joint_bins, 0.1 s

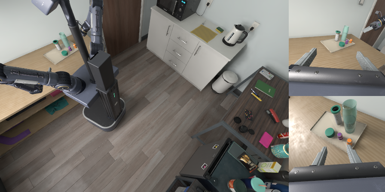R joints 48 23 11 115 54 32 65, 454 -329 181, 57 45 -69, 48 -86 -16, 54. L joints 44 29 -1 141 86 64 1, 361 174 222, 64 -74 -20, -75 -66 8, 110. Torso joints 540. Base. Camera -665 452 1186, 15 -46 -88, -88 -47 10

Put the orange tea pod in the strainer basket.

130 132 136 129 146 112 117 125 128 128 128 128 128 128 128 255 128 128 128 128
